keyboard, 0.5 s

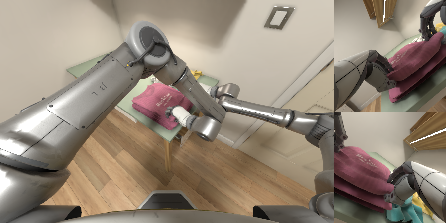R 145 498 556, -39 87 31, -67 -50 54, 34, tips 14 25 134, 25 76 135, 7 76 135, -11 76 131. L 33 499 394, -33 87 37, 58 50 -65, 25, tips 16 -32 134, 24 -74 135, 6 -73 135, -11 -69 131. Base. Head 0 49. Camera 1331, 0 75 66, 100 0 0

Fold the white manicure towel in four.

R> d8 r9 s5 z11 thumb -1 -5 0 index 0 5 0 middle 0 6 0 ring 0 7 0 L> d9 r9 s5 z8 thumb -1 7 1 index 0 -4 0 middle 0 -5 0 ring 0 -8 0
